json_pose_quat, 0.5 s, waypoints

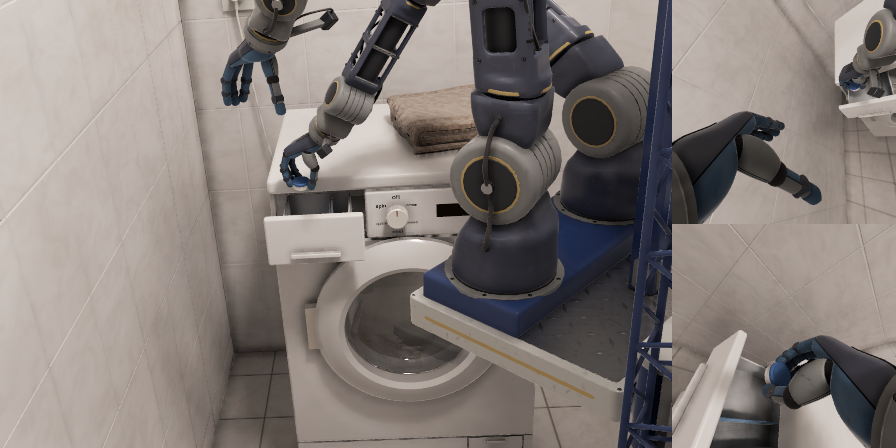R 772 16 869, 9 -6 -99, 94 34 7, 29, tips 13 20 104, 18 62 105, 3 63 105, -10 57 102. L 599 223 1124, 0 0 -100, -100 0 0, 81, tips 13 10 103, 18 -89 104, 3 -89 105, -11 -90 102. Camera -357 924 1500, 67 -59 -45, -68 -73 -7
{"right": {"position": [0.772, 0.016, 0.869], "rotation": [0.055, 0.573, 0.818, 0.003], "gripper": 0.029, "thumb": [0.013, 0.020, 0.104], "index": [0.018, 0.062, 0.105], "middle": [0.003, 0.063, 0.105], "ring": [-0.010, 0.057, 0.102]}, "left": {"position": [0.599, 0.223, 1.124], "rotation": [0.001, 0.707, -0.707, -0.001], "gripper": 0.081, "thumb": [0.013, 0.010, 0.103], "index": [0.018, -0.089, 0.104], "middle": [0.003, -0.089, 0.105], "ring": [-0.011, -0.090, 0.102]}}

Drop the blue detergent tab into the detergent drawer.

{"right": {"position": [0.774, 0.013, 0.789], "rotation": [0.055, 0.573, 0.818, 0.004], "gripper": 0.015, "thumb": [0.014, 0.032, 0.101], "index": [0.018, 0.053, 0.103], "middle": [0.004, 0.059, 0.104], "ring": [-0.010, 0.058, 0.102]}, "left": {"position": [0.599, 0.222, 1.124]}}
